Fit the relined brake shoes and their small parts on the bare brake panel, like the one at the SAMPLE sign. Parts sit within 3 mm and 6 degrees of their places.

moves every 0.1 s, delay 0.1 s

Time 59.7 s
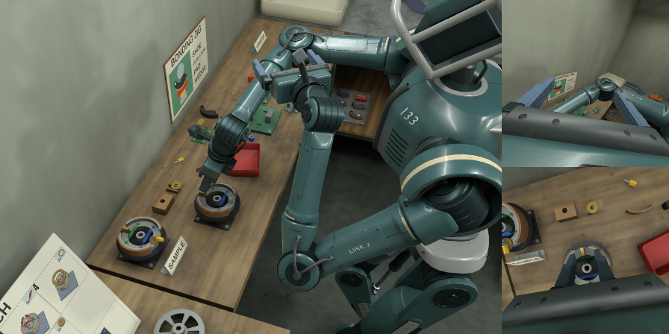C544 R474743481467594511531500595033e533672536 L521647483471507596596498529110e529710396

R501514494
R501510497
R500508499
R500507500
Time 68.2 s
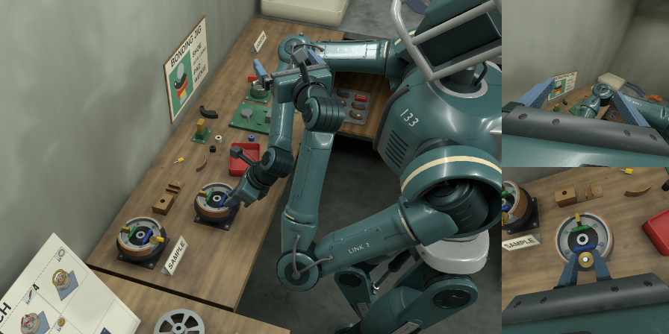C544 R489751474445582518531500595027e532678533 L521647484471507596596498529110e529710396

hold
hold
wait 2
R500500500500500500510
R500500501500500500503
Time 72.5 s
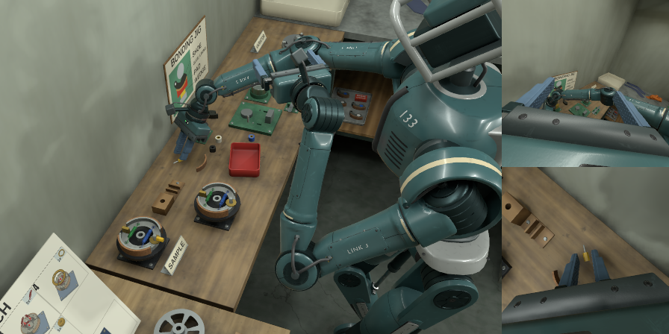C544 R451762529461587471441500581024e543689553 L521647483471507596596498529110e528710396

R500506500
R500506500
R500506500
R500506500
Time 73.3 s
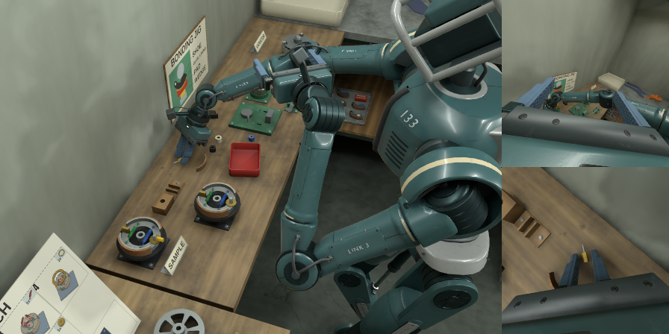C544 R451766528461587471441500581024e542691551 L521647483471507596596498529110e528710396

hold
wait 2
R500500500500500500476
hold
hold
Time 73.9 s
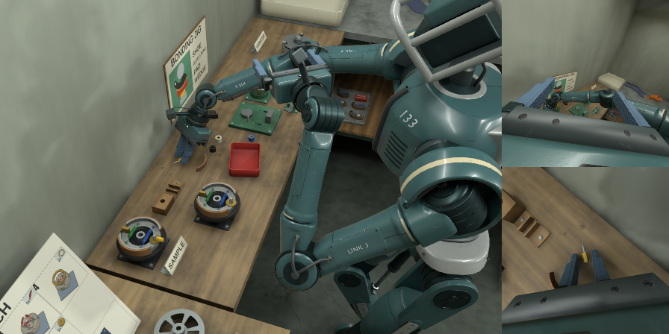C544 R451766528461587471441500581023e542691551 L521647483471507596596498529110e528710396

hold
hold
hold
R500487499500502500500
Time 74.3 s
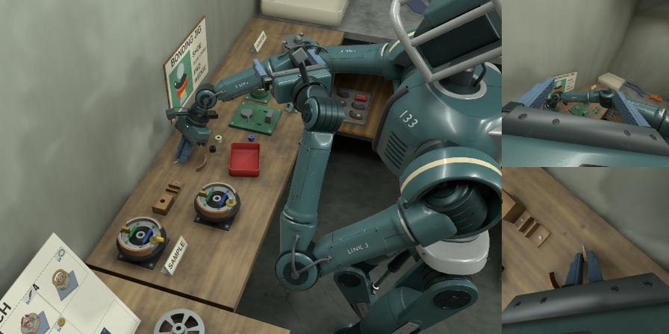C544 R451766529461587471441500581010e542691551 L521647483471507596596498529110e528710396

R501472498500505500500
R504458495500510500500
R509454490500513500500
R515455482500514500500
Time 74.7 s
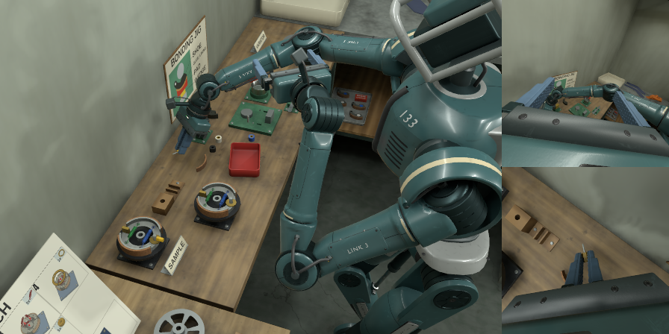C544 R452753527458587475449500586010e544684557 L521647484471507596596498529110e528710396

R522461475499515499500
R527470468499515499500
R531479463500515499500
R533488460500515499500
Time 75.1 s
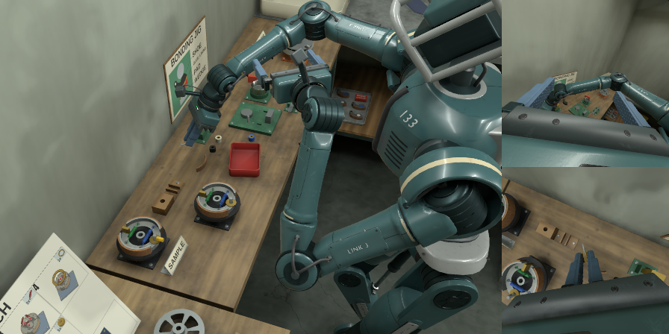C544 R461738516453587485468500595010e547669563 L521647484471507596596498529110e528710396

R533493459499515499500
R533497460499515499500
R534499459500515500500
R534501459500515500500
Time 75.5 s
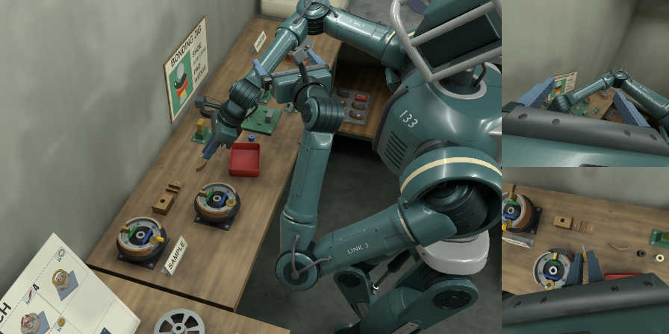C544 R475735499452587495489500599010e545663560 L521647484471507596596498529110e528710396

R534503460500515500500e483499472
R534507461500515499500e482502468
R533512461500515500500e481506462
R530520464499515500500
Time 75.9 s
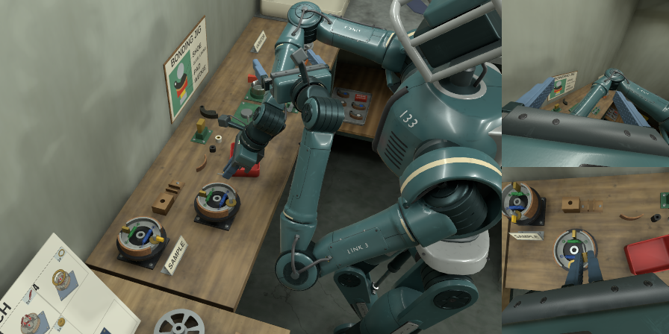C544 R489737483452587505510500599010e538663549 L521647484471507596596498529110e528710396

R527527469500514500500
R518527480500511500500
R509523490500508500500
R503515497
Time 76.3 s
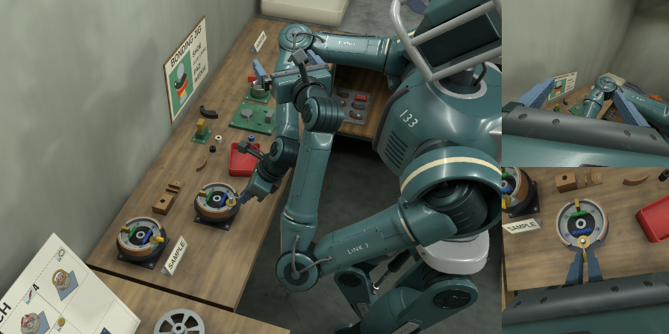C544 R499747471453587514528500596010e532670534 L521647483471507596596498529110e528710396

R501507499
hold
R500500501500501500500
R500500501
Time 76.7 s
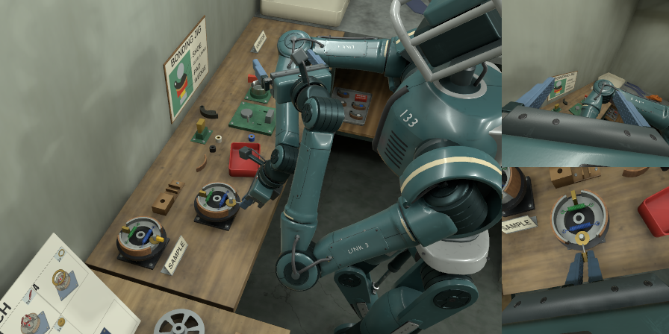C544 R499750471453587515530500595010e532673532 L521647483471507596596498529110e528710396

hold
hold
R499500500
R497501501
R495501502
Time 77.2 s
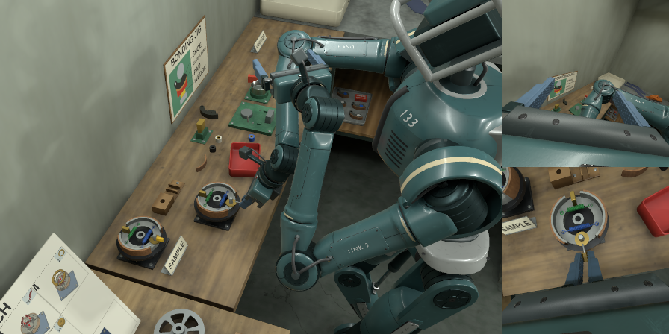C544 R499750471454587515531500595010e532673532 L521647483471507596596498529110e528710396

R494501502499501500500
R494500502
R495499502500500500500
R496499502
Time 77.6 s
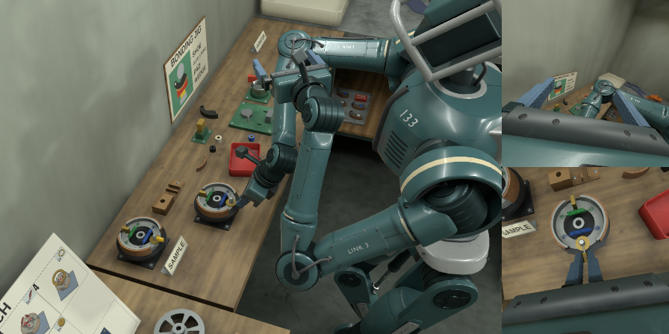C544 R497750472454587515532501595010e532674533 L521647484471507596596498529110e528710396

R495499501
R495500501
R494500502
R494500502
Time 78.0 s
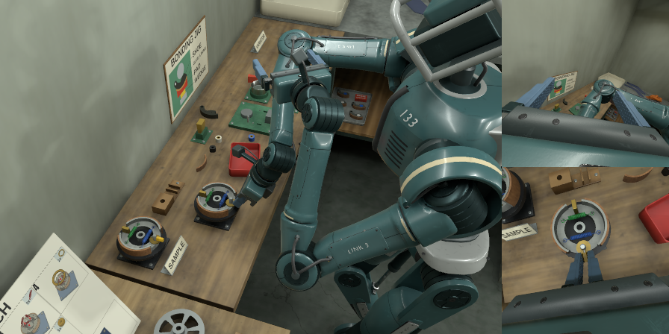C544 R495750473454587515532500595010e532673533 L521647483471507596596498529110e528710396

R494500502
R495500501
R500500500500500500500
hold
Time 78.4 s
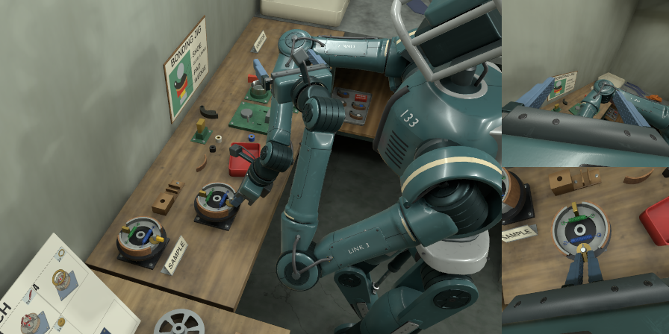C544 R494750473455588515531500595010e532673533 L521647483471507596596498529110e528710396

hold
hold
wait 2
R500500500500500500510
R500500500500500500508
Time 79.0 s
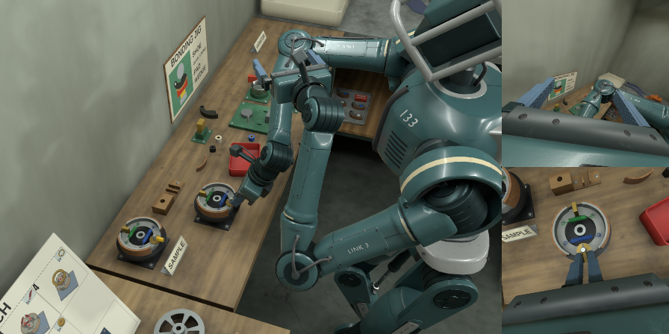C544 R494750473454588515531500595010e532673533 L521647483471507596596498529110e528710396

hold
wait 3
R500495500500500500518
R500488500
R501477499
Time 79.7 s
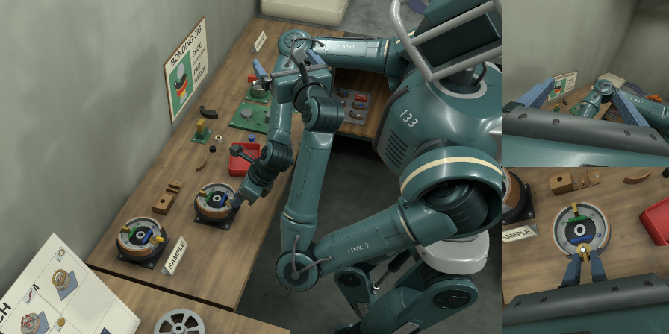C544 R494750473454588515531500595019e532673534 L521647483471507596596498529110e528710396

R503469499
R505463498
R508463498
R507471498
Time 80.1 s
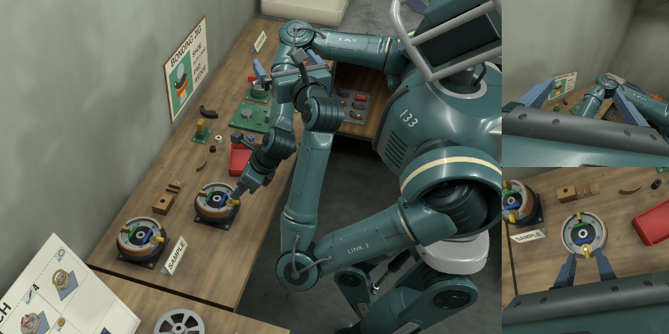C544 R495738473454588515531500595036e532667535 L521647483471507596596498529110e528710396

R505480498
R502489499
R501495499
hold
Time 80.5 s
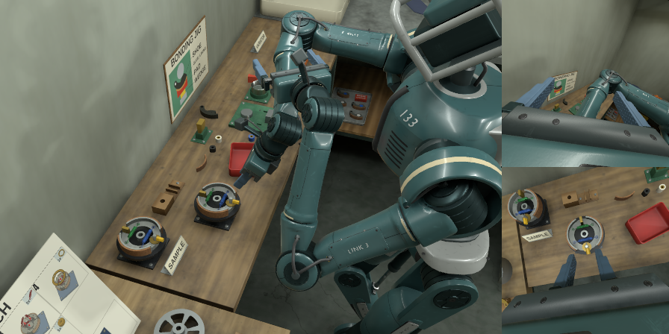C544 R497728472454588515531500595036e533662536 L521647483471507596596498529110e528710396

hold
hold
hold
hold
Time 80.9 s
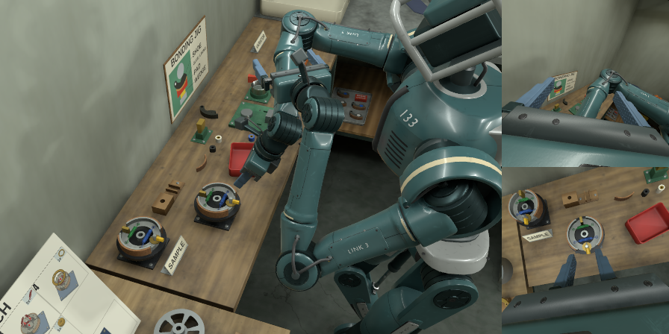C544 R497728472454588515531500595036e533662536 L521647483471507596596498529110e528710396

hold
hold
hold
hold
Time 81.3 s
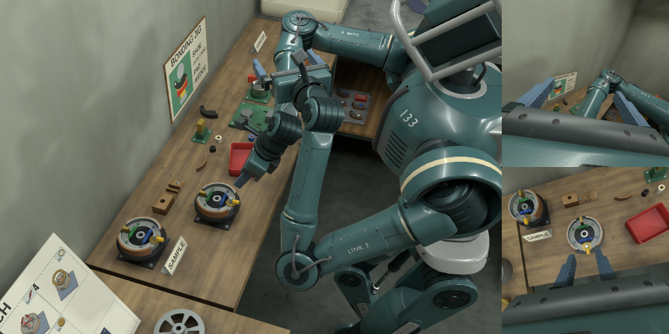C544 R497728472454588515531500595036e533662536 L521647483471507596596498529110e528710396

done
